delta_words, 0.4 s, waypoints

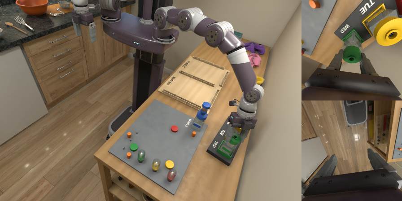R -292 445 898, 0 100 0, 85 0 -52, 94. L 445 643 460, -1 96 -28, 100 1 -1, 51. Base. Camera 1641, 7 69 72, 99 -10 0

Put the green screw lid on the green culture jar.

R right 0 L down 2 away 1 cw 25 close 5 B500500500
